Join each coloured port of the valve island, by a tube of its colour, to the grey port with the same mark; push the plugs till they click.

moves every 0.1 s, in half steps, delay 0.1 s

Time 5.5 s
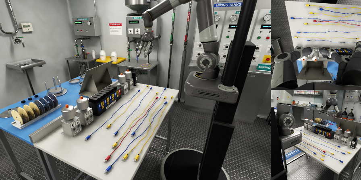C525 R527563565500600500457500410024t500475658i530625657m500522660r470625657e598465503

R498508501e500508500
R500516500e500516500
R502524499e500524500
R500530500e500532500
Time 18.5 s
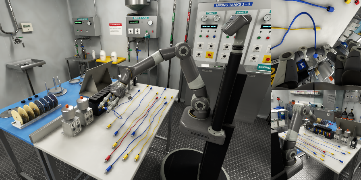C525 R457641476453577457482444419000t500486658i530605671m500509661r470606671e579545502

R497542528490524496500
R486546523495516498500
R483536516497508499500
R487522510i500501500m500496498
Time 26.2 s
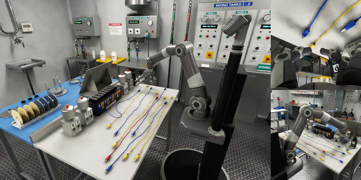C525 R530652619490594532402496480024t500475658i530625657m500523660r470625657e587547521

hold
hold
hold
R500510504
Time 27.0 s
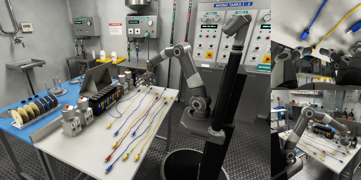C525 R529659621490594533402496481021t500477657i530624658m500521659r470620661e584549524

R500524504t500499500i500501499m500500501r500505495
R499516503t500500501m500501501
R500510500r500505496
Rr500503497
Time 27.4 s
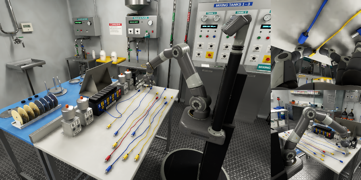C525 R529663622490594533402496481020t500477658i530624657m500520660r470619662e582551526

Ri500500501
Rr500505496
Rr500505496
Rt500504500m500496500r500506494
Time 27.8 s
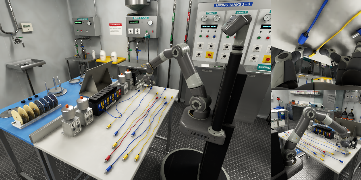C525 R529663622490594533402496480020t500477658i530625657m500520660r470620662e582551526

Rt500505500m500495500r500504496
Rm500495500
R500502500t500504500m500495500
Rm500495500
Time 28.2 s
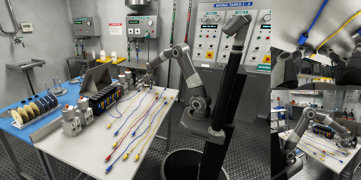C525 R529664622489594533402496481011t500481657i530625657m500516660r470624657e582551526

Rt500503500m500495500
Rt500503500m500495500
Rt500504500m500495500
Rt500504500m500495500
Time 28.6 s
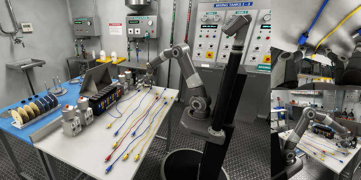C525 R529664622489594533402496481003t500484658i530625657m500510660r470624657e583551526

Rt500501501m500495500
Rm500499499
Rt500502499i500497502m500496497r500497503
Ri500493506m500495497r500493506
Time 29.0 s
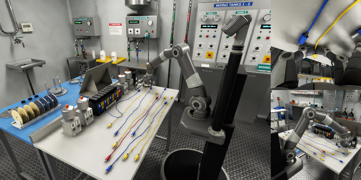C525 R529663622489594533402496481000t500486658i530624657m500508661r470624657e583551526

Ri500493506r500493506
R500500500i500492506r500492506
R499490498i500492506r500492506
R498474494i500492506r500492506
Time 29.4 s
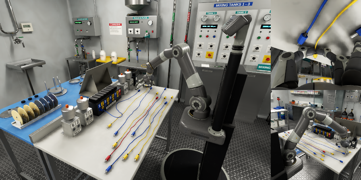C525 R529663622489594533402495481000t500486658i530620660m500508661r470616664e583551526

R489454479i500492506r500492505
R480446463i500493505m500496498r500496503
R486464471
R496488491r500501499
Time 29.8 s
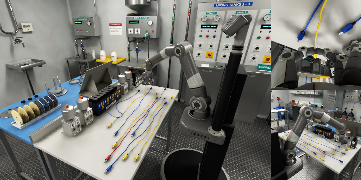C525 R526654616489594533402496480000t500486658i530611667m500508661r470609669e585548521

Ri500499500r500501499
hold
R498496494498498501500i500501499
R482480464496494502500
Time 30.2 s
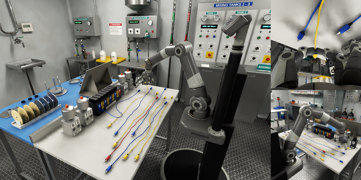C525 R526653616489594533402496480000t500486658i530609668m500508661r470609669e585547520

R467460432495492504500
R456456412494486507500
R456464412491482510500r500501499
R456472412489480511500
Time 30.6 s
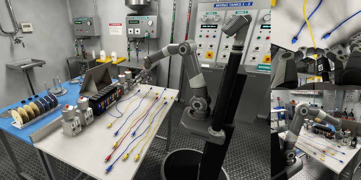C525 R518645601483594528404491472000t500486658i530610668m500508661r470609668e590544513

R455476409489478511500
R452480407488478512500
R453482409488480512500i500500501r500499501
R453486409488480512500i500498502m500495497r500498502
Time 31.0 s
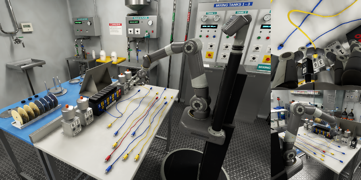C525 R508640580471594517411480458000t500486658i530610668m500508661r470610668e596541507

R452488407488478512500i500497502r500497502
R453490409488478512500i500496502r500496502
R453492409488478514500
R453496409490478513500
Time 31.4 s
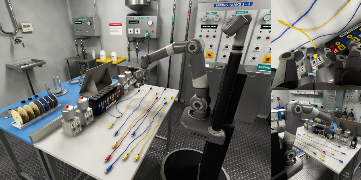C525 R497637559461592504422469446000t500486658i530607670m500508661r470606670e599539503

R453496409489480511500i500499501
R451498410488480512500m500496498
R450500408488478512500i500501500
R451504410488478512500i500500499m500495497
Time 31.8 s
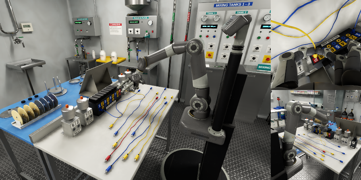C525 R486637538454588490434458438000t500486658i530606671m500508661r470606670e599539501

R451506410488478514500m500496498
R449508411490478513500r500501500
R449512411489480511500i500501500m500495497
R447518412488480512500i500500501r500499500
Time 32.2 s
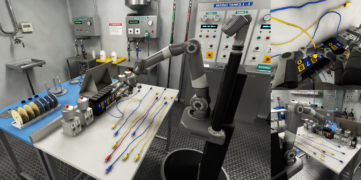C525 R475638518449582475449448431000t500486658i530606670m500508661r470607670e594540502

R447520416490480513500e456514510
R445528421491484510500
R445536428494490507500
R452542453
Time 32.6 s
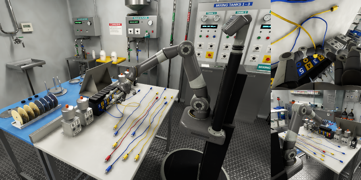C525 R462644499448576462463440430000t500486658i530606671m500508661r470605670e585543505

R459542476499498503500r500500501
R471534493
R482522503
R493510505m500496498
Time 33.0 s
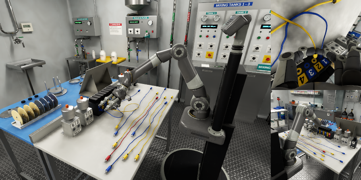C525 R454652494448576461465439429000t500486658i530606671m500508661r470605671e575548508

Ri500502499r500502499
Ri500503498r500504498
Ri500503498r500504497
Ri500503498
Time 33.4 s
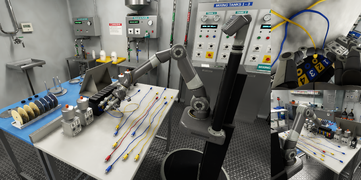C525 R454653494447575461465439429000t500486658i530608670m500508661r470608670e574549509

hold
R498500501
R493498503500504500500
R488498507500506500500r500501500
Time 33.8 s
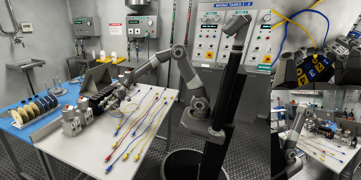C525 R453653494447575461464439430000t500486658i530610668m500508661r470609668e574549509

R484498509501506502500
R482498510
R486500508
R489500505
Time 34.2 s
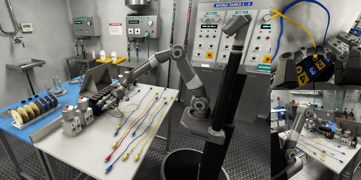C525 R450652496445575463462439431000t500486658i530610668m500508661r470611668e572550509

R489498505
R489498505
R490500507
R488500507
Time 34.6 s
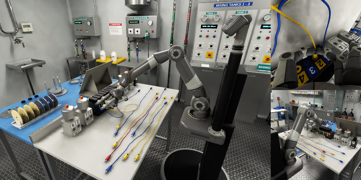C525 R448652497445575463463439431000t500486658i530610668m500508661r470610668e570551509

hold
hold
hold
R495500504500502500500i500499501m500495497r500499501
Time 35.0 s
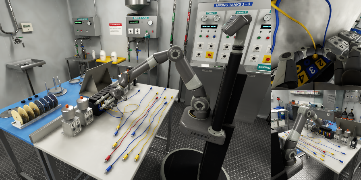C525 R447652497445575463462438431000t500486658i530610668m500508661r470610668e569552509

R493500505i500497501r500498501
R491500508i500497502
R489500509500502500500i500497501
R487500510r500498501
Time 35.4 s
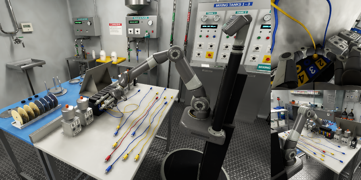C525 R446652498445575463462438431000t500485658i530607670m500508661r470608669e569552510

R485500511
R480498515
R479498518
R483498516
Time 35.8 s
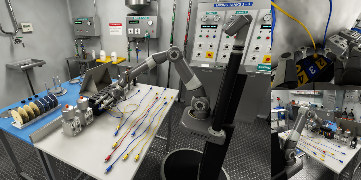C525 R444653499446575463461438432000t500485658i530606670m500509661r470607670e567553510

Rt500503499i500500501r500498501
hold
hold
R492498508t500502499i500501499m500496497r500502499
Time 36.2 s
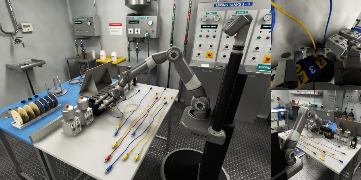C525 R444653499446575463461438432000t500485658i530606671m500509661r470605671e567553510

R496500502t500497500i500508494m500503499r500509494
R498500501t500492500i500515489m500511499r500515490
R501498502t500490501i500517487m500513500r500515489
R507490506t500490502i500511492r500511491
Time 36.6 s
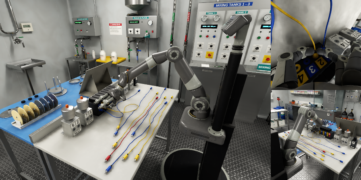C525 R444652498445575464461438431009t500482657i530616664m500514660r470617664e568553510

R514476507500498500500t500493501i500506495
R525454502503492501500t500498500
R530440498508482503500m500501500
R528442490510474504500i500503497
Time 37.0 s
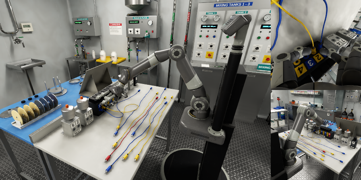C525 R448645499446575463465439429024t500474658i530622659m500522660r470624657e572550509

R523450482513468505500
R521458472513466505500
R521464467513466505500
R518468466513466505500
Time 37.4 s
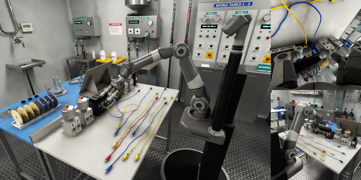C525 R454634494452577458486446417024t500475658i530622659m500522660r470624657e578547507

R518472462512466503500
R519476457512466503500
R520480455513466505500
R520486455513466505500
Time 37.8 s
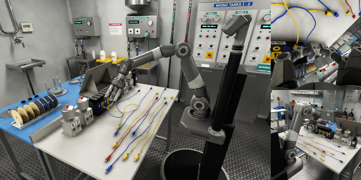C525 R458629485460580455511455411024t500475658i530622659m500522660r470624657e580546505

R519490453513466505500
R518496451513466505500
R518498451515466504500
R519502453515466504500
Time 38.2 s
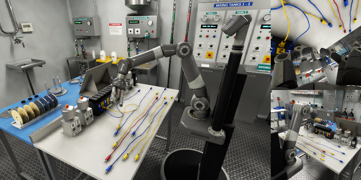C525 R463627475469583454537466413024t500475658i530622659m500522660r470624657e580545503

R517508454513466505500
R517512454512466503500
R517516454512468503500
R517520454513468505500
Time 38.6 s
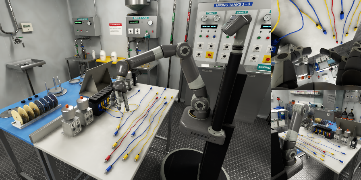C525 R467629464478587456560477423024t500475658i530622659m500522660r470624657e579545501

R516524456513466505500
R515528459513466505500
R512534462513466505500e483506486
R514538466513466505500
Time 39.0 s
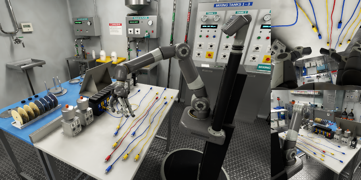C525 R471635455484591460579487440024t500475658i530622659m500522660r470624657e576546499

R511544469513468505500
R509556475510472504500
R508564477508480503500
R505554487505490502500
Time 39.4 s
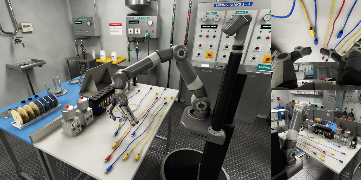C525 R473646448490593466591495459024t500475658i530622659m500522660r470624657e571549497

R504536494
R500516500
R501506502500500500500
hold
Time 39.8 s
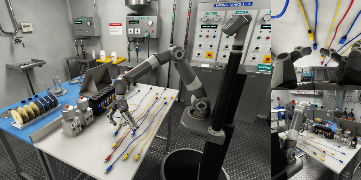C525 R473653447490594467592496461024t500475658i530622659m500522660r470624657e567550497

hold
R498510496t500504500i500502498m500496500
R497524493t500502499m500497499r500499501
R499532492500498500500t500503500m500497500r500501500
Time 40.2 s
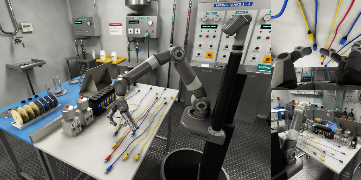C525 R473655447490594467592496461021t500476658i530622659m500521660r470624657e567551497

R499532492t500501499m500498499r500499501
R499530494t500502499i500499501m500497498r500494505
R498526496t500499500i500503497m500499500r500500501
R499516498t500501500i500501499m500497499r500498502
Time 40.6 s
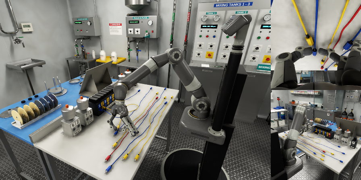C525 R473662445491594467593496462016t500478657i530620661m500518659r470621660e563553497

R500508500i500498501r500493505
R502506499t500502499i500495504m500497499
Rt500501501i500503497m500502502r500504496
Rm500503502
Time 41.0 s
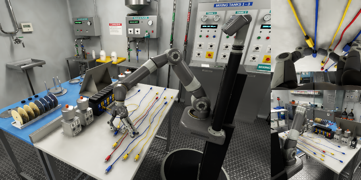C525 R473663445492594467592494462013t500479657i530620661m500515658r470615664e562554497

Rt500500501i500505495r500507495
R500504500i500505495r500503497
Rt500504500i500505495m500496500
Rt500505500i500504496m500495500
Rm500495500
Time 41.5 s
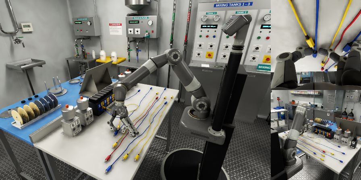C525 R473663445492594467592495462014t500480657i530621660m500518660r470623657e562554497

Rt500504501m500495500r500501500
Rm500495500
Rt500503501m500495500
Rt500499500m500499499
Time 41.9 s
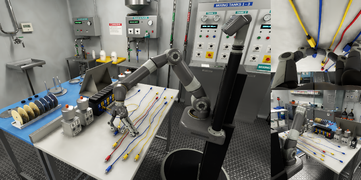C525 R473663445492594467592495462003t500485658i530621660m500512661r470625656e562554497

Rt500502499i500502498m500496498r500497502
Ri500498501m500495497r500493506
Ri500496503r500493506
R500502500i500495504r500492506
